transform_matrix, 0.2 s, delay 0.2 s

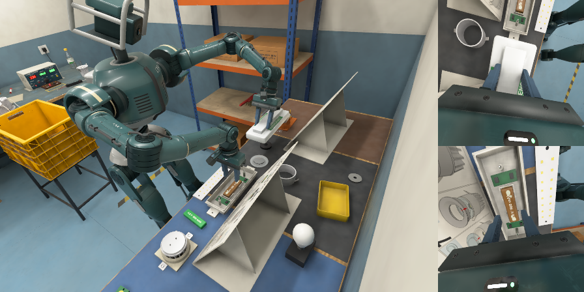R 449 -35 84, 0 1 -100, -99 17 0, 42. L 490 214 178, -6 -35 -94, -99 16 0, 43. Base. Camera 772 -632 754, -41 68 -61, 89 45 -10
right matrix: -0.166 -0.986 -0.003 0.449 -0.986 0.166 0.007 -0.035 -0.006 0.004 -1.000 0.084; gripper: 0.042
left matrix: -0.155 -0.986 -0.057 0.490 -0.924 0.165 -0.346 0.214 0.351 -0.001 -0.936 0.178; gripper: 0.043
base: 0.000 0.000 0.000

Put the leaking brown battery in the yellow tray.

right matrix: -0.166 -0.986 0.006 0.449 -0.986 0.166 0.002 -0.035 -0.003 -0.006 -1.000 0.033
left matrix: -0.155 -0.986 -0.056 0.490 -0.924 0.165 -0.345 0.214 0.349 -0.001 -0.937 0.179; gripper: 0.033
